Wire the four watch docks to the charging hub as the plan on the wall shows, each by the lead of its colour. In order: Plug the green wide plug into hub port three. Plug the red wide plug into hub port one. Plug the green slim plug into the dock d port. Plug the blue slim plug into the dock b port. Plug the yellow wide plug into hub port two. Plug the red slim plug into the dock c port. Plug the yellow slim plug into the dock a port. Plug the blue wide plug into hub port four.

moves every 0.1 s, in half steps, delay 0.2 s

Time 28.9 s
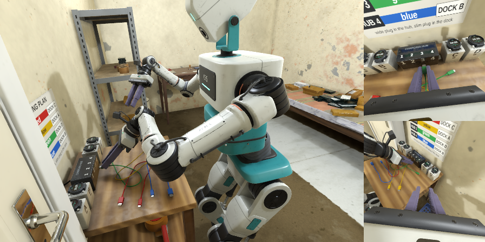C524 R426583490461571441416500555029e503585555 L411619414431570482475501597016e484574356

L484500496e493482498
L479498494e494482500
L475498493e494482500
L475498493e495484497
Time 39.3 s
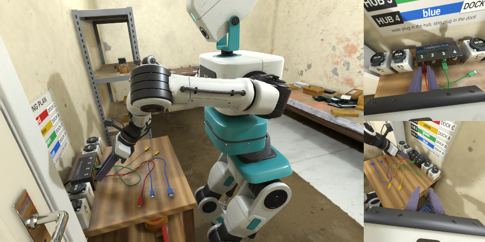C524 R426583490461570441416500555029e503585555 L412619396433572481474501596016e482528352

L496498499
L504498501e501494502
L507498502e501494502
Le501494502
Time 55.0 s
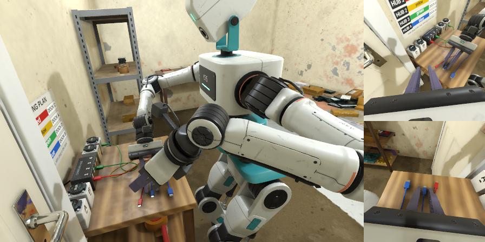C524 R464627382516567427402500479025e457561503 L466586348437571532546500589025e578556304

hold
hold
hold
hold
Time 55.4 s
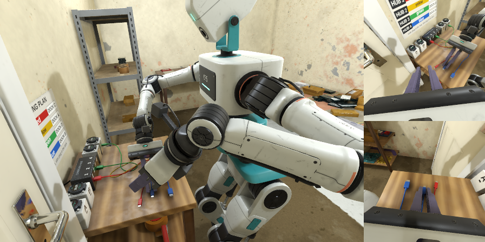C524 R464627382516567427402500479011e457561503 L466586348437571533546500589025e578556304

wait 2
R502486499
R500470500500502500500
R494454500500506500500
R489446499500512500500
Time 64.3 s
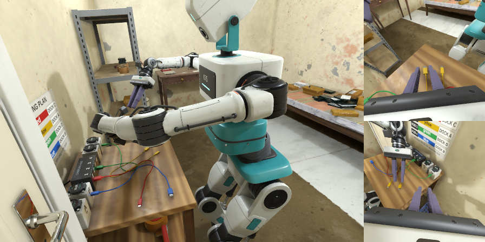C524 R427585490461570441416499554019e516545571 L446618452534570563588500452030e478554361

hold
L504516505
L507532510
L508536512
L505534509
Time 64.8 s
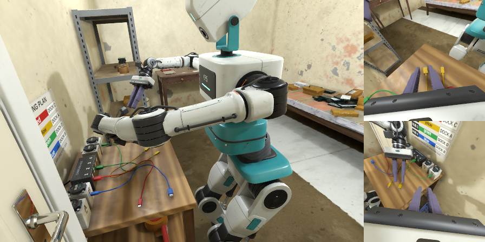C524 R427586490461571441416499554019e516545571 L447620453534570563588500452030e478556362

L504526505500502500500
L501516502
L500506500
hold
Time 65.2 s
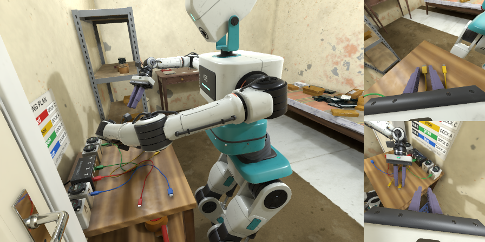C524 R427586490461571441416499554019e516545571 L448627455535570563587500451030e478559364

L500502500498498501470
hold
L500502500500500500500
hold
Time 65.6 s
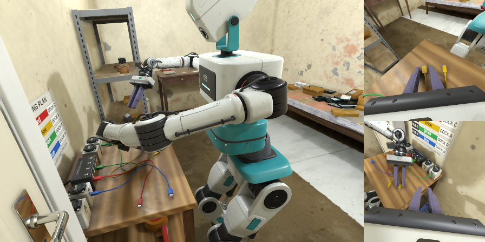C524 R427586490461571441416499554019e516545571 L448627455534570562588500452030e478559364

hold
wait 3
L500488500
L499472498
L496452495500494500500e498462480
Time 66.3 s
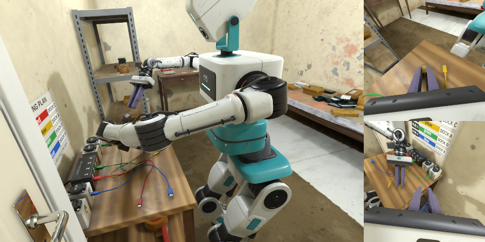C524 R427586490461571441416499554019e516545571 L448627455534570563588500452016e478558364

L495444491500486500500
L491456484500476500500
L486474479502466499500
L483488476502462499500
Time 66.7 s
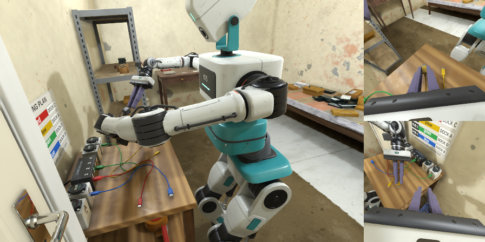C524 R427586490461570440416500554019e516545571 L447616453527571565592500462016e479550356

L482496474500462500500
L484500473499462498500
L484500473500462500500
L484500475500462500500
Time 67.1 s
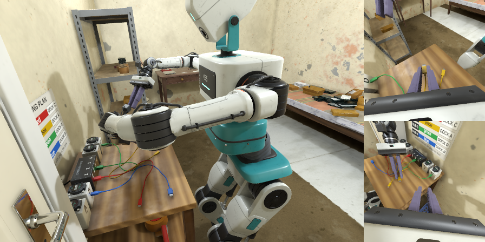C524 R427586490461570440416500554019e516545571 L443614448509570571599500487016e483545343

L484500475500464500500
L482500474500464500500
L482502474500462500500
L484502475500462500500
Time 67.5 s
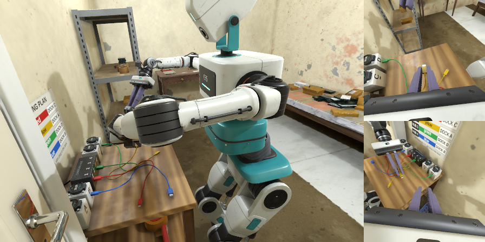C524 R427586490461570440416500554019e516545571 L440614442489570570599500516016e487536337

L484500475498462501500
L484500473498462499500
L484500473499462498500e505404588
L484498475500468500500e505444559
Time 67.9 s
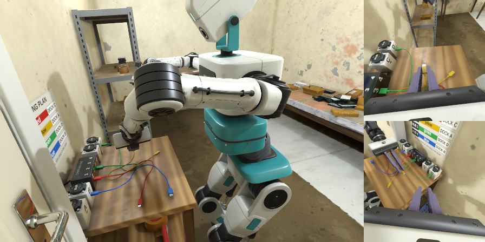C524 R427586490461571441416499554019e516545571 L436615436469570564590500544016e488515347

L486500479499474502500e503476526
R500500500 L489502482498478501500e501490512
L489502482500474500500e501492512
L488500479502466499500e501490518
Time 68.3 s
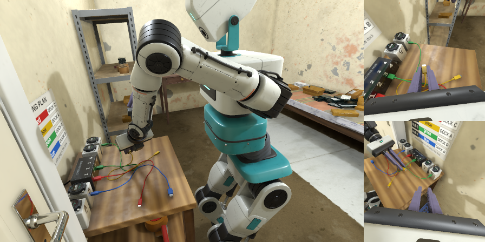C524 R427586490461571441416499554019e516545571 L433615431455570555577500563016e489508355

L486502475500462500500e499488525
L485502471499462498500e499486532
L483500472500462500500e498486536
L484500473500462500500e496494530
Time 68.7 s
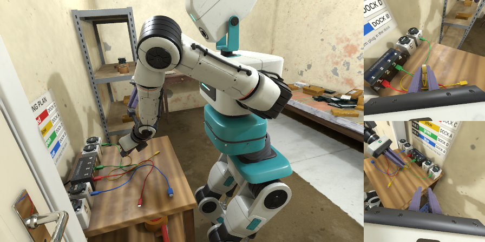C524 R427585490461571441416499554019e516545571 L430615426442570542559500581016e489505360

L486500473500462500500e495504518
L486500473500462500500e492514507
L485500471500462500500e489520499
L485500471500460500500e486528496
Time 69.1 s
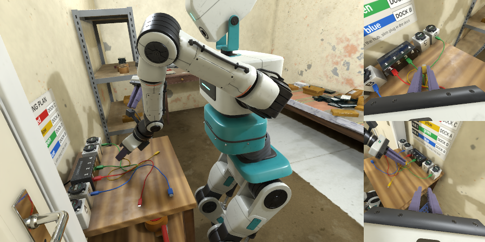C524 R427586490461571441416500554019e516545571 L427615420433570524533500594016e487506364

L485502471500460500500e483536492
L485502471498462501500e482538489
L483502472500462500500e481546491
L481506470500462500500e481550493
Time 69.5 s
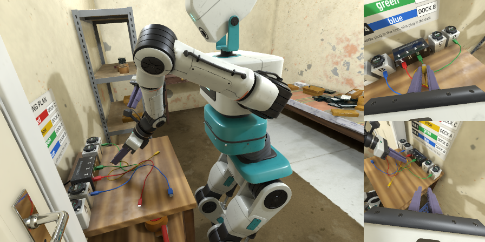C524 R427586490461571441416499554019e516545571 L423615413429570502503500600016e484513362

L478512473500468500500e485540504
L471516479500478500500e487534506
L475516486501488502500e489534499
L483512492e493528492
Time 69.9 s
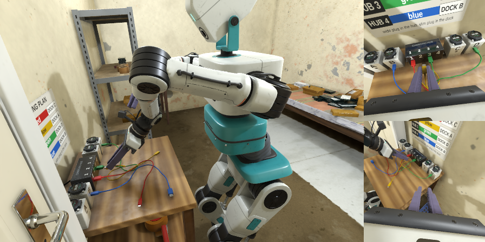C524 R427586490461571441416499554019e516545571 L419617407431571484477500597016e481522362

L489506497e497518490
L491502496e499508496
L493500498e499504498
L496500499
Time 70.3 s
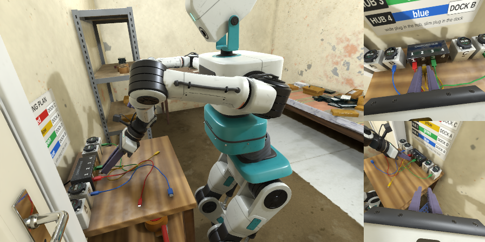C524 R427586490461571441416499554019e516545571 L415619406431570482474499596016e480526361

hold
hold
L496498499
L489498499
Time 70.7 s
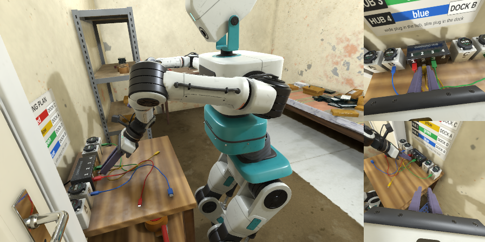C524 R427586490461571441416499554019e516545571 L414619406431570482474499596016e480527361

L487498498
L489500497
L486500496
L477498494498500501500
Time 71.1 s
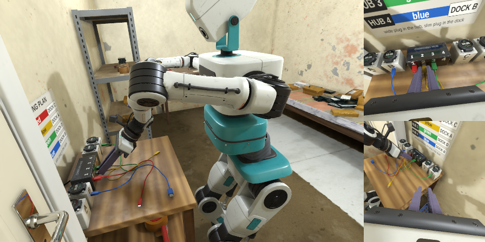C524 R427586490461571441416499554019e516545571 L412619405432571482474499597016e480527360

L477498492
L475498493
hold
L486498496
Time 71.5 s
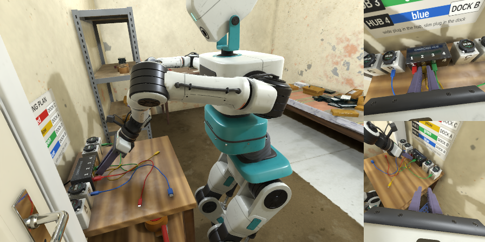C524 R428585490461570441416499554019e516545571 L410619405433572482474500597016e480527361

L496498499
L504498501
L507498502
hold
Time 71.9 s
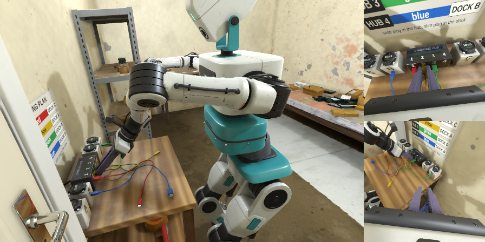C524 R427586490462571441416500554019e516545571 L410619405432571481474500597016e479527361

hold
L504498501500500500510
L505498503500500500509
hold
L504498501
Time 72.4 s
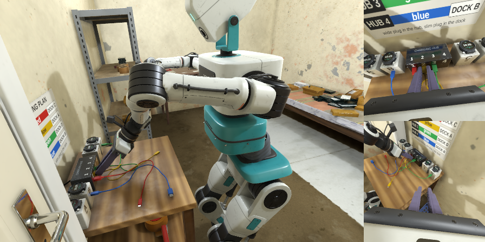C524 R427586490461571441416500554019e516545571 L410619405431570482474500597016e479528361

L502496499
L504486501
L510474499500496500500
L520464496500492500500
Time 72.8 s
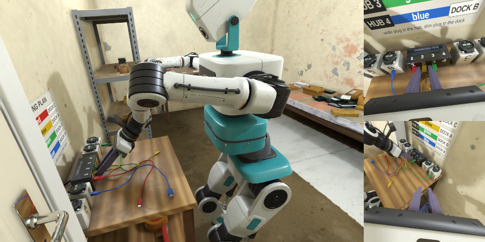C524 R427586490461571441416500554019e516545571 L411617405431570481474500597025e480526360

L530468489500482500500
L536478479498472501500
L539490476498466501500
L538498472499464502500e497498524
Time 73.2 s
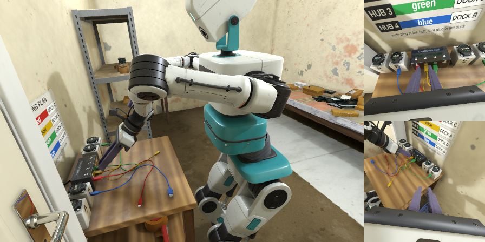C524 R427586490461571440416499554019e516545571 L416611403433570475464500593025e481522361

L540504472499464502500
L540504472498464501500
L538504472500462500500
L538504472500462500500
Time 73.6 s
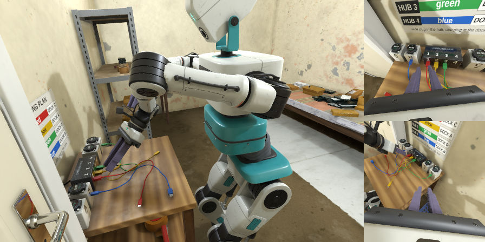C524 R427586490461571441416499554019e516545571 L425611397442569457440500580025e480523366

L540504472498464499500
L540504472498464501500
L540504474498464501500
L538504474498464501500
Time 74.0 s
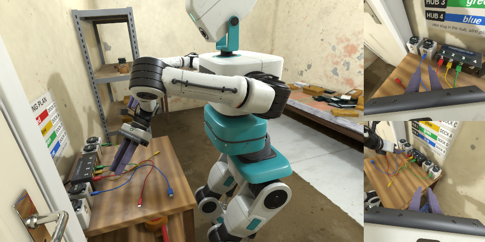C524 R427586490461571441416499554019e516545571 L435612390458569440418500557025e479526368

L538504474498464501500e497508505
L540504474499464498500e499504502
L540504474499464498500e498510494
L538504472498464501500
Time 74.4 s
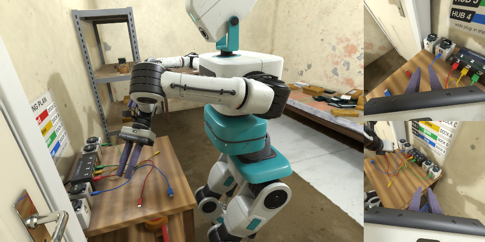C524 R427586490461571441416499554019e516545571 L442612385474568431407500536025e478528369

L538504472498464501500
L540508474498464499500e500508492
L534514480498470499500e501498502
L523520485500480500500e498500509
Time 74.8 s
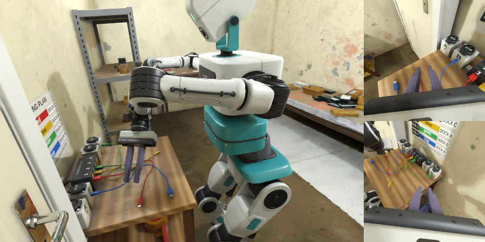C524 R427586490461571441416499554019e516545571 L452614378496567426400501505025e478531367

L512520492500490500500
L503514497500496500500
L500508500
hold
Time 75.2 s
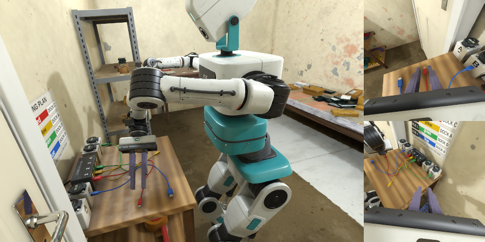C524 R427586490461571441416499554019e516545571 L456617376504567426400501495025e477532368

hold
hold
L500514492
L500530485500502500500
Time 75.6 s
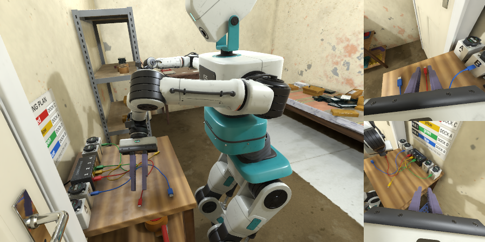C524 R427586490461571441416500554019e516545571 L456618376504567426400500495025e477532368

L500536485
L500534487501502502500
L500524494
L499514498
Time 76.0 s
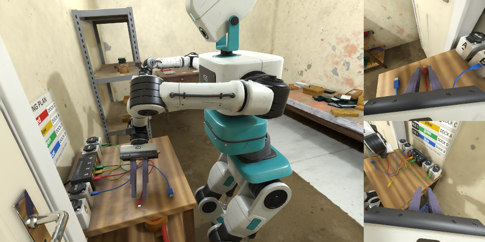C524 R427586490461571441416500554019e516545571 L456625373503567426400500496025e477536366

L498506501
hold
hold
L500502500500500500475
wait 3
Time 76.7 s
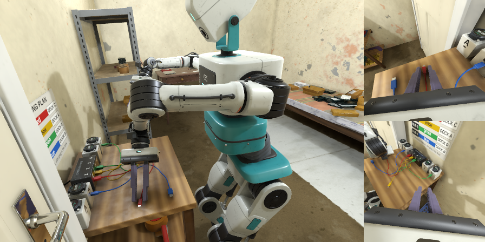C524 R427586490461571441416499554019e516545571 L456627373503567426400500497025e477537367

hold
hold
hold
hold
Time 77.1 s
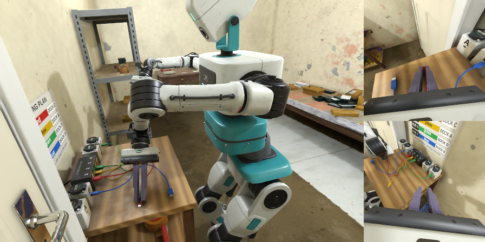C524 R427586490461571440416499554019e516545571 L456627373503567426400500496011e477537367

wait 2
L500488500
L498472501500502500500
L493452510500506500500
L486444523500512500500e505460511
L472456541499522498500e503466530
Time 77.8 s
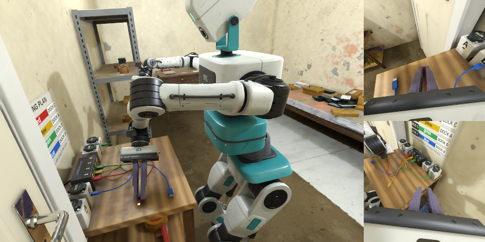C524 R427586490461571441416500554019e516545571 L455623373501567426400500498011e477533366

L462474557499532498500
L458488562498536501500
L456498563501536502500
L456502565501536502500
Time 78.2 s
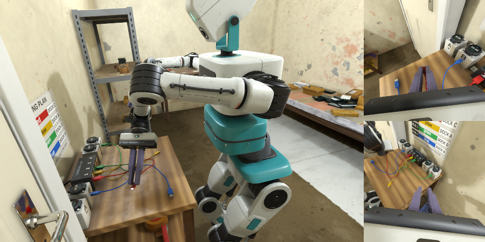C524 R427586490461571441416499554019e516545571 L449614383488567427401501517011e477529374

L458500564500536500500
L458500564500536500500e502498537
L456502565502536499500e503496532
L456502565502536499500e503500524
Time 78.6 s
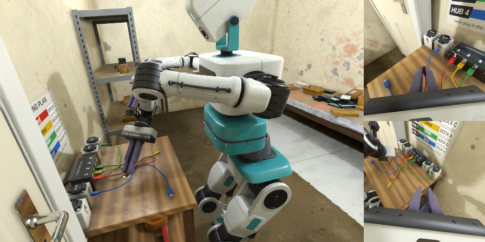C524 R427586490461571441416499554019e516545571 L438614399466567434411501546011e478529383

L458500564501536502500e499514511
L458500564501536502500e496524507
L458500564502536499500e495526506
L458502564500536500500e498520507
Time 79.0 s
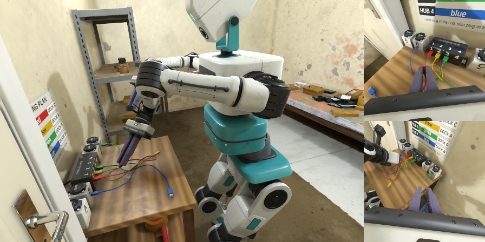C524 R427586490461571441416499554019e516545571 L430614412451567444425501566011e478532387

L458502564501536502500e499518502
L459500566502536501500e498518501
L458500564502536499500e499514502
L454502565500538500500e499514504
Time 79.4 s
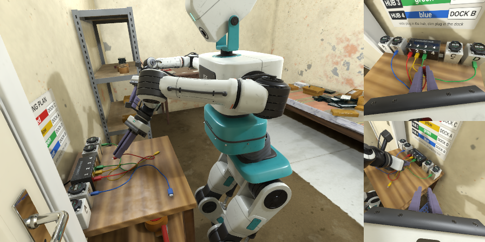C524 R427586490461571441416499554019e516545571 L419615428437567462448500586011e477537388

L453508562501536502500e498528499
L456514542502526501500e497530497
L460518520502516501500
L473516508
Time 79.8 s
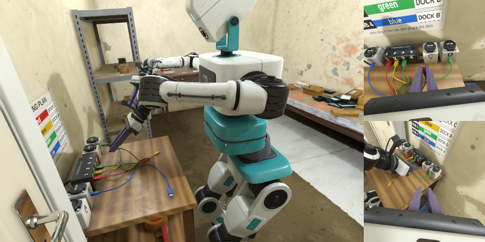C524 R427586490461571441416499554019e516545571 L411616440430567477469501595011e477542389

L486510502500502500500
L491504496
L491502496
hold
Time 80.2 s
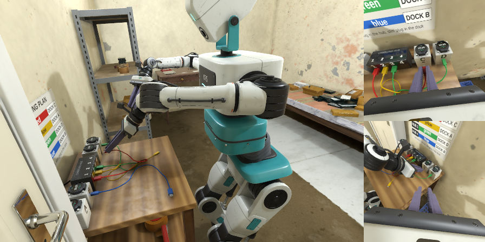C524 R427586490461571441416499554019e516545571 L405618442428567481474500597011e477544389

L500500500
hold
L499500498
L498500499
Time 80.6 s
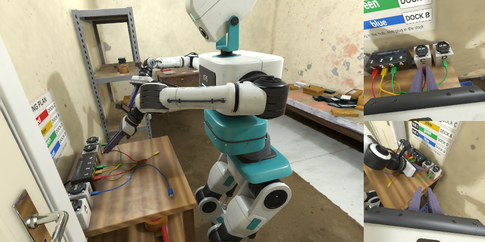C524 R427586490461571441416500554019e516545571 L404619441428567481474500597011e477544389

L495500497
L491500496
L488500495
L488500495
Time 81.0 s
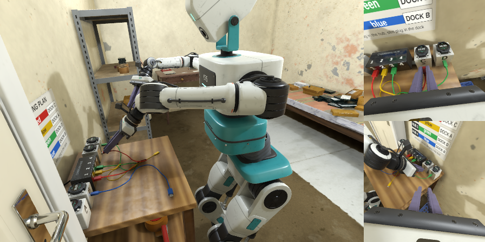C524 R427586490461571441416499554019e516545571 L403619441428567481474500597011e477544389

L484498496
L482498495
L477498494
L477498492
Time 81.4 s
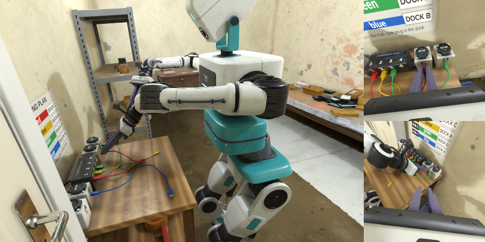C524 R428585490461570441416499554019e516545571 L402619441429568481474500597011e477545389

hold
hold
L494498495
L504500499
